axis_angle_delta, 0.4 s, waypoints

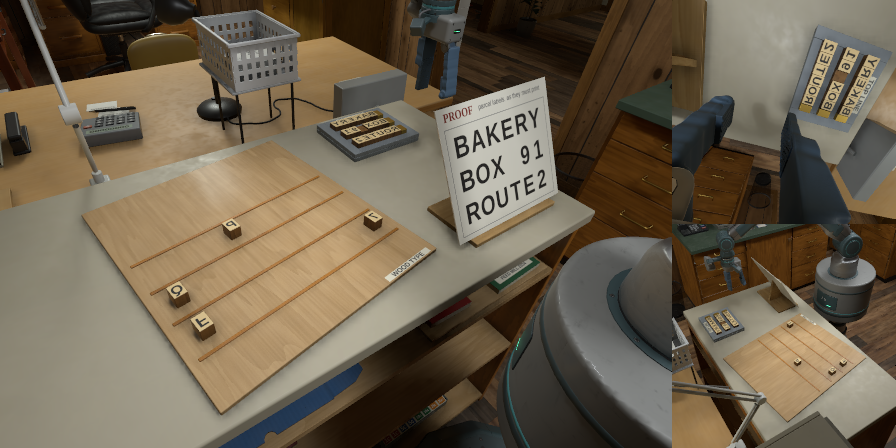R 606 -284 163, 1 0 -100, 98 -21 0, 60. Base. Camera 140 489 514, 51 -55 -66, -72 -70 3

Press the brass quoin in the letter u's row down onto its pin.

done
